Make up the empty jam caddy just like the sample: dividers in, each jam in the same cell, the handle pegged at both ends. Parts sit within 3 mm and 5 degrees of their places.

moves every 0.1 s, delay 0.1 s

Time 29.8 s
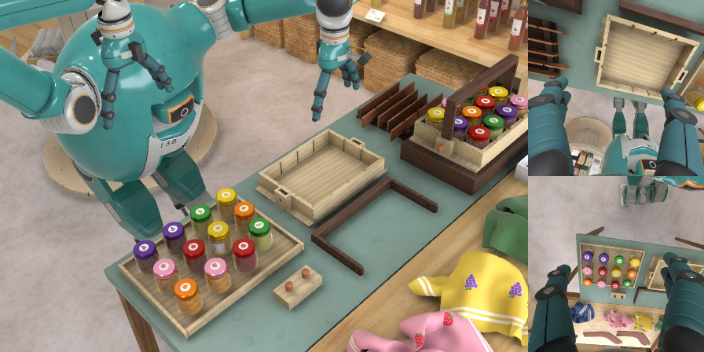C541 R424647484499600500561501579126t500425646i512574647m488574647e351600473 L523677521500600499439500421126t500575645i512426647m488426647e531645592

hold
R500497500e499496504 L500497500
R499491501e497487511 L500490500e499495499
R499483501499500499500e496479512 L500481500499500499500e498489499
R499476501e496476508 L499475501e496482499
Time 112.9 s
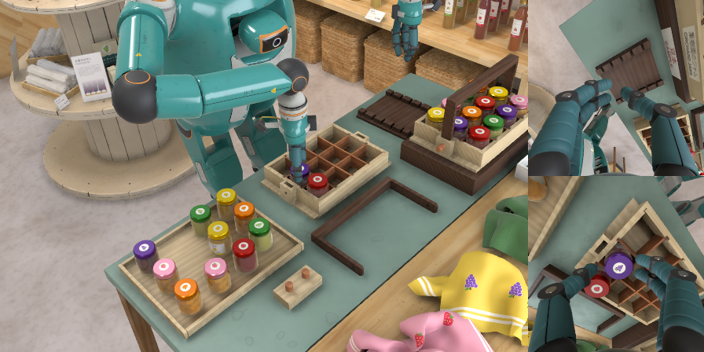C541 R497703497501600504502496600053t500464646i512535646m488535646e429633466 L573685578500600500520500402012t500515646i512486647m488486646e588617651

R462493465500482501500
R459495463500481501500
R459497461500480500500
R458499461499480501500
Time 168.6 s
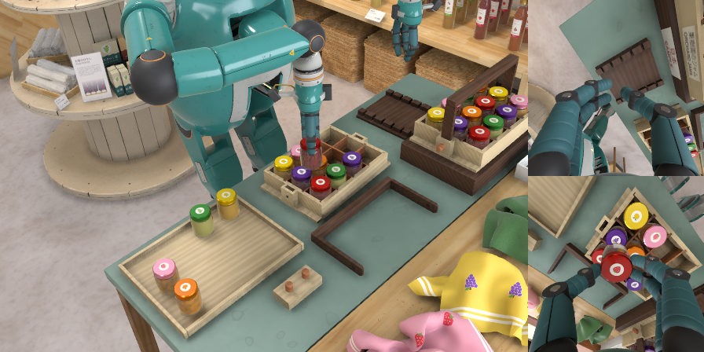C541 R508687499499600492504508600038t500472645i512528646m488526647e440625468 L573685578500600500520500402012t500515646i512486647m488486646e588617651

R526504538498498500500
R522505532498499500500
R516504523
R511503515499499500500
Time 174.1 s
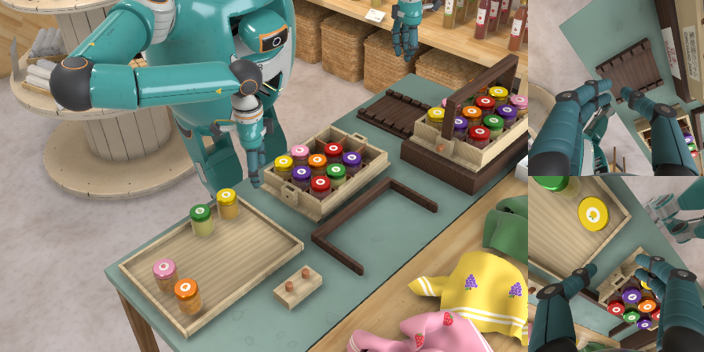C541 R473697487500600504502496600053t500464645i512535646m488535647e402625469 L573685578500600500520500402012t500515646i512486647m488486646e588617651

R456503474
R459504476499500500500
R464504479
R472503483
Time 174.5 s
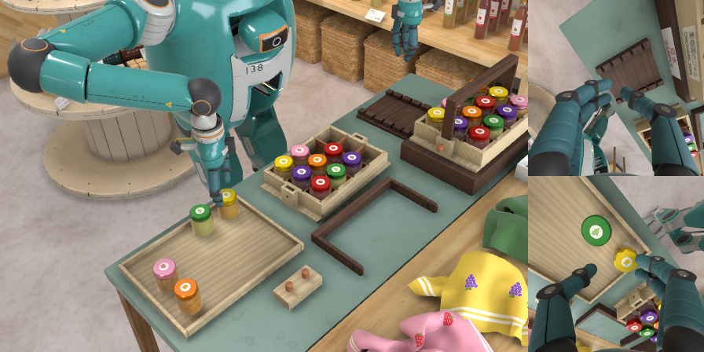C541 R455699475500600504502496600053t500464645i512535646m488535647e384619477 L573685578500600500520500402012t500515646i512486647m488486646e588617651

R480502488
R489501494
R495501497
R499500499
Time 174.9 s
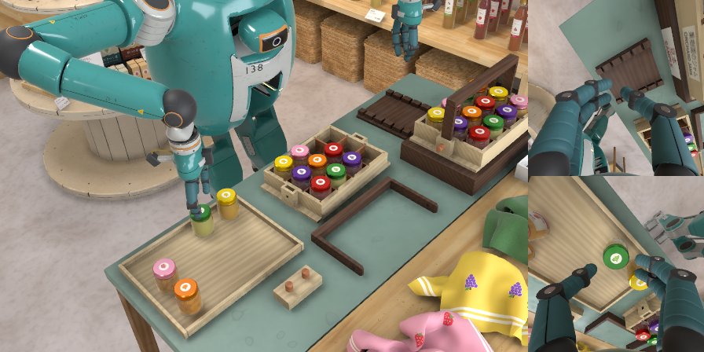C541 R446699470500600504502496600053t500464645i512535646m488535647e377615482 L573685578500600500520500402012t500515646i512486647m488486646e588617651

hold
hold
R500508501
R500517502
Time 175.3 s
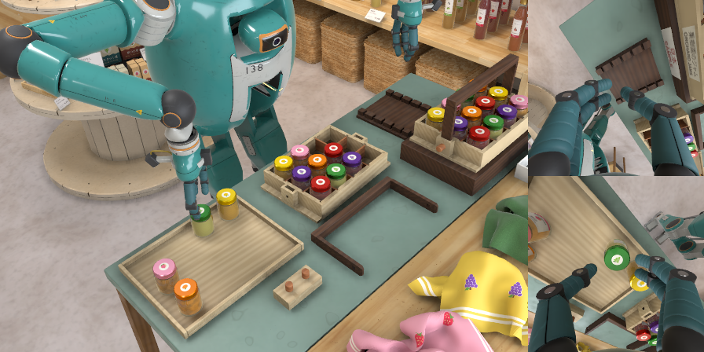C541 R446700470500600504502496600053t500464645i512535646m488535647e377615482 L573685578500600500520500402012t500515646i512486647m488486646e588617651

R500519502
R500516501
R500509500
hold
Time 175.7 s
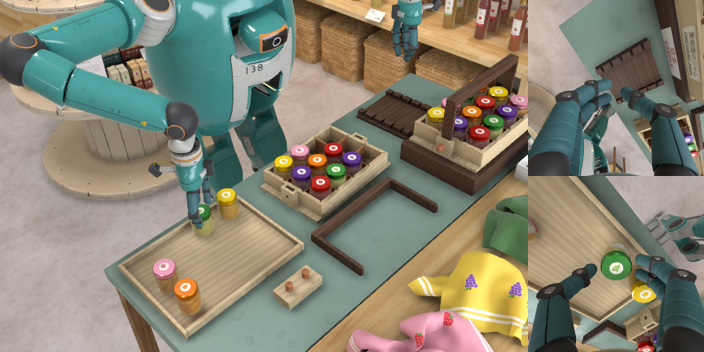C541 R446707470500600504502496600053t500464645i512535646m488535647e379618481 L573685578500600500520500402012t500515646i512486647m488486646e588617651

hold
R500500501t500504500i500496500m500496500
Ri500495500m500495500
R500500500t500505500m500495500
Rt500504500i500495500m500495500
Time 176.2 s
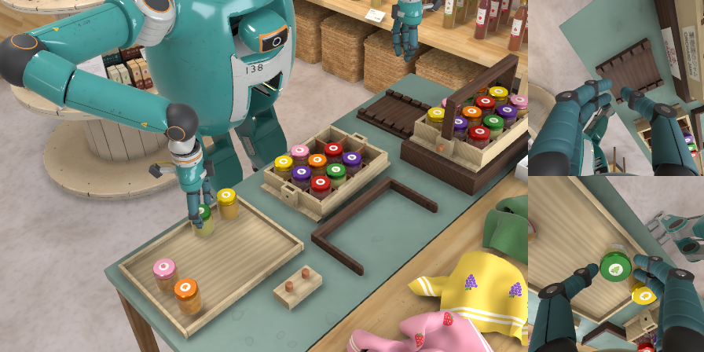C541 R446707470500600504502496600047t500467645i512531646m488532647e379619481 L573685578500600500520500402012t500515646i512486647m488486646e588617651

Rt500504500i500495500m500495500
Rt500499500i500495500m500495500
Rt500499500i500501500m500495500
Rt500506499i500496499m500496499
Rt500518495i500489497m500490497
Rt500528491i500481495m500482494
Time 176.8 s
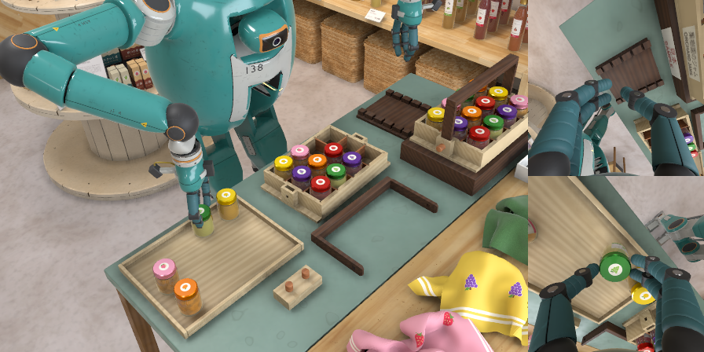C541 R446707470500600504502496600041t500469645i512528646m488526647e379619481 L573685578500600500520500402012t500515646i512486647m488486646e588617651

R500499500t500528490i500479494m500479493
R500492500t500528489i500478493m500478492
R500483500t500522493i500482495m500482495
R500472500t500519494i500484496m500484495
R502465502t500521493i500483495m500483495
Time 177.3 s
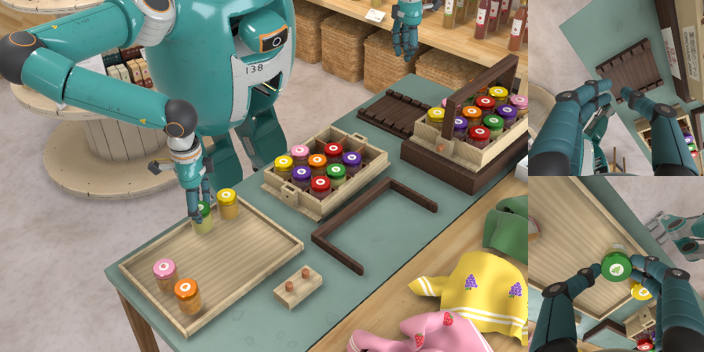C541 R446704470500600504502496600038t500472645i512527646m488526647e378617481 L573685578500600500520500402012t500515646i512486647m488486646e588617651

R513466510t500523492i500481494m500481494
R524472520499500500500t500526490i500479493m500479493
R534481528498500500500t500527490i500478493m500478493e522503484
R538489532497500500500e532506479
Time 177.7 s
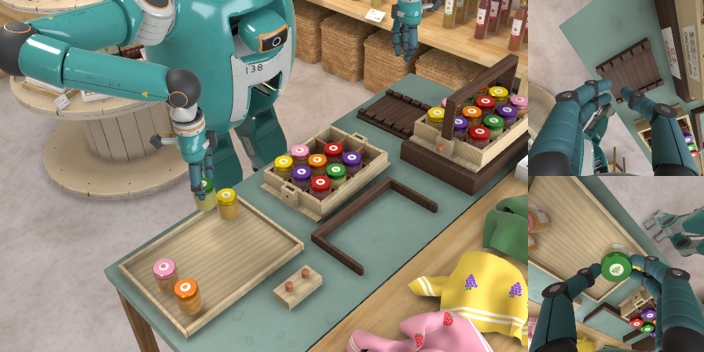C541 R450690475500600503502497600038t500472645i512527646m488526647e379614482 L573685578500600500520500402012t500515646i512486647m488486646e588617651

R540496534497500500500
R540499534498500500500
R540499534498500500500
R540499534498500500500
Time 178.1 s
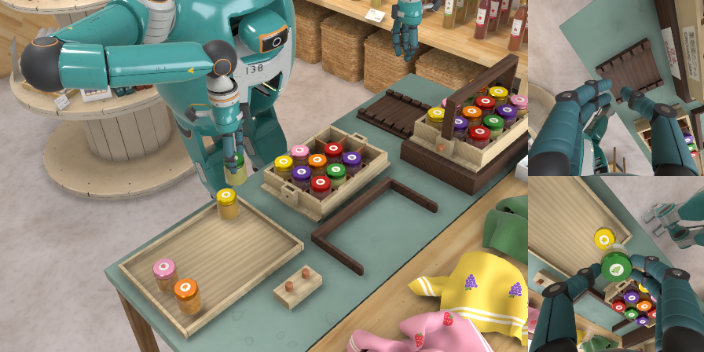C541 R467688489500600498502502600038t500472645i512527646m488526647e396619472 L573685578500600500520500402012t500515646i512486647m488486646e588617651

R540500534498500500500
R540500534498500500500
R540500534497500500500e566506498
R539500534497500500500e566503504
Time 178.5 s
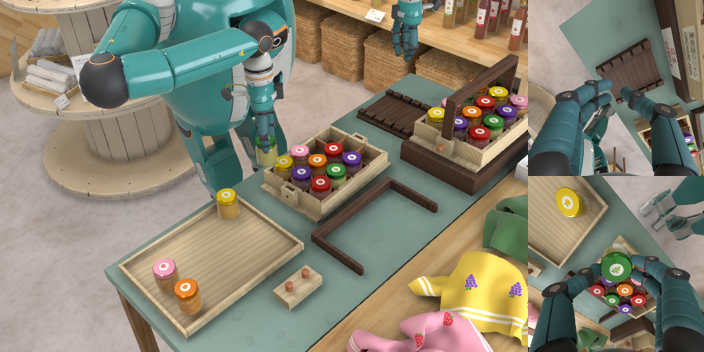C541 R484687504500600494502506600038t500472645i512527646m488526647e422625466 L573685578500600500520500402012t500515646i512486647m488486646e588617651

R539501534497500500500e563504509
R538502533498500500500e559505514
R533503529498500499500e549504516
R527505524498500499500e539504516
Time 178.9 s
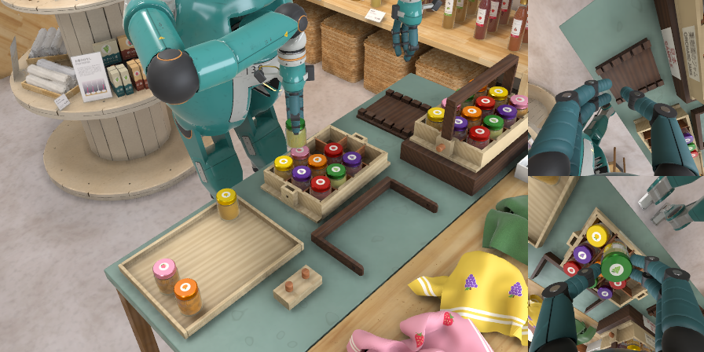C541 R501688519499599490502510599038t500472645i512527646m488526647e450626471 L573685578500600500520500402012t500515646i512486647m488486646e588617651

R520504517
R513503511
R507502505500500500500
hold
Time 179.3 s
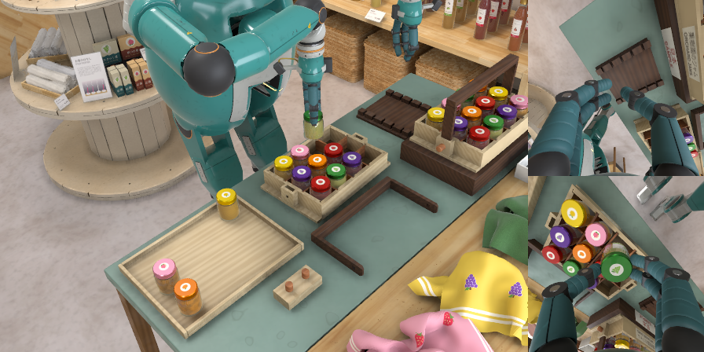C541 R510690527500599488502512599038t500472645i512527646m488526647e463628476 L573685578500600500520500402012t500515646i512486647m488486646e588617651

R500499500
hold
hold
hold
R500504500499500500500
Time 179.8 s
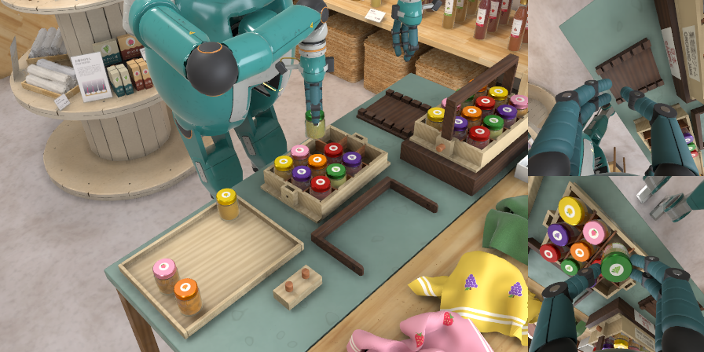C541 R510690527500599488502512599038t500472645i512527646m488526647e463628477 L573685578500600500520500402012t500515646i512486647m488486646e588617651

R500510499498500499500
R500514499
R499515500
R500514500
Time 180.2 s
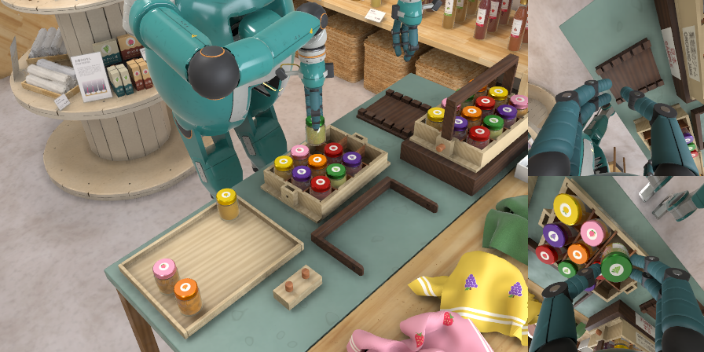C541 R510695527501599486502514599038t500472645i512527646m488526647e464630477 L573685578500600500520500402012t500515646i512486647m488486646e588617651

R500511500
R500506501
R500502502
R500500499504499500500
